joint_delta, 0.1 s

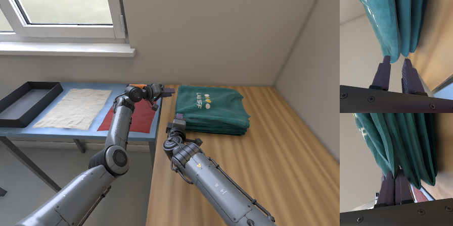R joints 87 -22 -111 49 -8 -39 32, 673 314 70, 86 47 -20, -24 1 -97, 7. L joints 61 14 52 42 -54 -52 40, 799 451 85, 88 -37 -30, -3 59 -81, 24. Torso joints 208. Base. Head 36 41. Camera 229 49 549, 61 44 -66, 58 -81 0

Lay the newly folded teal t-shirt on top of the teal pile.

R500500500500499500500498 L498499511521476484520500 B500500500 E500500
